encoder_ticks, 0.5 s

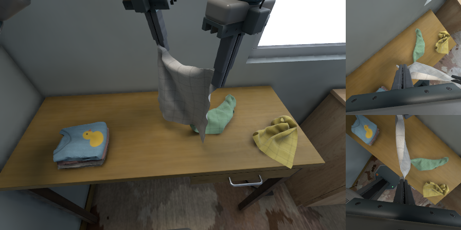R joints 133 38 -107 120 -53 81 44, 449 -142 1169, -4 6 -100, 51 -86 -8, 2. L joints 104 18 -77 89 -78 93 -138, 617 -18 1169, 8 -23 -97, -53 -83 15, 2. Torso joints 696. Base. Head -5 49. Camera 134 -7 1418, 65 -5 -75, -8 -100 0
3556,2476,833,3409,1445,2968,2549,2,3229,2250,1169,3057,1164,3106,481,2,696,0,0,2048,1995,2603

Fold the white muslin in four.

3601,2435,798,3429,1462,2904,2830,0,3220,2150,1178,2905,1167,3122,296,0,696,0,0,2048,1994,2603
